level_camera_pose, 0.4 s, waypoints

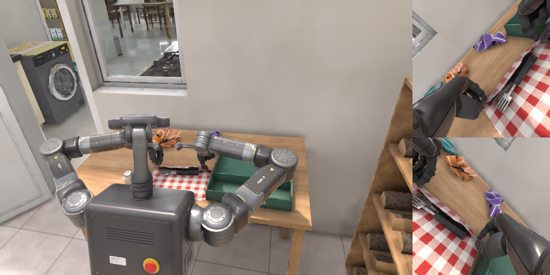R -61 790 1016, 0 100 0, 3 0 100, 0, tips 16 40 123, 17 54 124, 7 45 63, -10 43 56, -22 41 51. L -280 795 1062, 0 100 0, -45 0 -89, 0, tips 15 -47 121, 22 -58 125, 4 -56 124, -12 -52 122, -28 -55 110. Base. Camera 1605, -3 53 85, 100 6 0
R485698504500600500503500600000t500500500i500500500m500500500r500500500l500500500 L430699515500600500455500411000t500500500i500500500m500500500r500500500l500500500 B500500500

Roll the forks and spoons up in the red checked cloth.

R484698502t503523489i504477488 L430699514500600500455500411000t503484492i498515494m501504498
